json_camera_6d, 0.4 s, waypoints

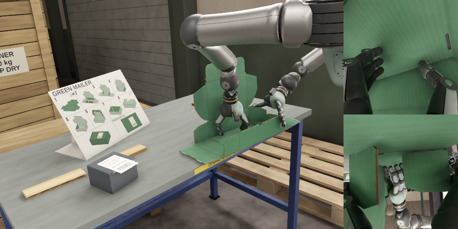R 388 13 1359, -64 68 -36, 63 19 -75, 126, tips 0 -99 127, 23 97 133, 0 97 132, -23 98 131. L 254 69 1319, 14 84 53, -99 13 6, 70, tips 0 45 145, 23 -42 146, 0 -43 147, -23 -43 147. Base. Camera 541, -8 -94 -33
{"right": {"position": [0.388, 0.013, 1.359], "rotation": [0.440, 0.708, 0.552, 0.633, 0.191, -0.750], "gripper": 0.126, "thumb": [0.000, -0.099, 0.127], "index": [0.023, 0.097, 0.133], "middle": [0.000, 0.097, 0.132], "ring": [-0.023, 0.098, 0.131]}, "left": {"position": [0.254, 0.069, 1.319], "rotation": [0.023, 0.529, -0.848, -0.989, 0.134, 0.056], "gripper": 0.070, "thumb": [0.000, 0.045, 0.145], "index": [0.023, -0.042, 0.146], "middle": [0.000, -0.043, 0.147], "ring": [-0.023, -0.043, 0.147]}, "base": [0.000, 0.000, 0.000]}

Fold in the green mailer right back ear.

{"right": {"position": [0.386, 0.017, 1.352], "rotation": [0.444, 0.709, 0.548, 0.612, 0.207, -0.763], "gripper": 0.126, "thumb": [0.000, -0.098, 0.128], "index": [0.023, 0.096, 0.133], "middle": [0.000, 0.097, 0.132], "ring": [-0.023, 0.098, 0.132]}, "left": {"position": [0.255, 0.078, 1.323], "rotation": [0.029, 0.533, -0.845, -0.988, 0.143, 0.056], "gripper": 0.071, "thumb": [0.000, 0.046, 0.146], "index": [0.023, -0.044, 0.147], "middle": [0.000, -0.043, 0.147], "ring": [-0.023, -0.043, 0.147]}, "base": [0.000, 0.000, 0.000]}
